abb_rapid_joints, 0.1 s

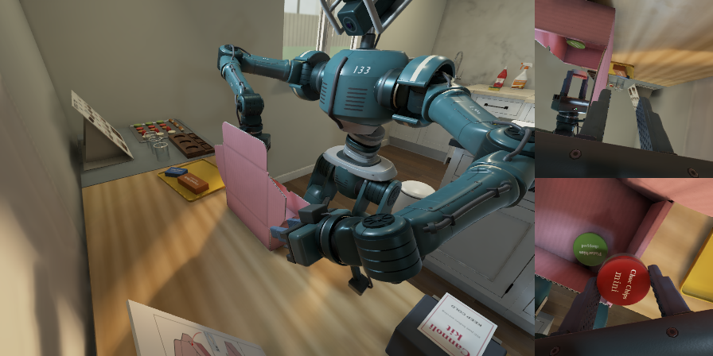R joints 103 28 -114 109 95 -69 37, 409 -82 114, 1 2 -100, 65 -76 -1, 54. L joints 77 52 -85 60 147 -79 87, 547 257 174, -1 -87 -49, 100 -1 -1, 30. Torso joints 451. Base. Camera 780 526 481, -51 -71 -49, -82 57 1
T_ROB_R: MoveAbsJ [103.2,27.9,-113.6,109.0,95.5,-68.7,37.0], vmax, fine, tool0;
T_ROB_R: g_MoveTo 54.2;
T_ROB_L: MoveAbsJ [77.1,51.9,-84.9,60.2,147.0,-79.3,86.8], vmax, fine, tool0;
T_ROB_L: g_MoveTo 30.4;
Set_torso [451.2];
Set_base [0.0,0.0,0.0];

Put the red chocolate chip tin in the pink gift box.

T_ROB_R: MoveAbsJ [102.6,18.3,-112.1,104.6,97.0,-68.2,42.0], vmax, fine, tool0;
T_ROB_R: g_MoveTo 49.3;
